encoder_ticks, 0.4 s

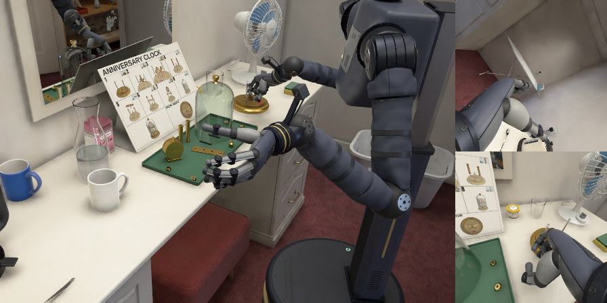R joints -25 26 -1 136 -13 -78 93, 390 -330 95, 44 18 -88, 41 -91 2, 16, tips 17 24 107, 17 67 108, 6 44 74, -10 40 66, -21 39 59. L joints -10 24 33 130 -20 -52 138, 447 562 379, 97 20 12, 19 -98 10, 96, tips 15 12 123, 21 -106 124, 4 -106 125, -13 -107 122, -28 -104 102. Torso joints 728. Camera 373 1229 762, 5 -86 -51, -99 -9 5
1763,2340,2041,3595,1903,1163,3102,16,17,24,107,17,67,108,6,44,74,-10,40,66,-21,39,59,1933,2325,2424,3528,1818,1452,3617,96,15,12,123,21,-106,124,4,-106,125,-13,-107,122,-28,-104,102,728

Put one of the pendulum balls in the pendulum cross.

1750,2424,2023,3571,2019,1278,3014,11,17,29,105,17,63,107,6,44,73,-10,40,65,-21,38,59,1933,2325,2424,3529,1818,1452,3616,96,15,12,123,21,-106,124,4,-106,125,-13,-107,122,-28,-104,102,728
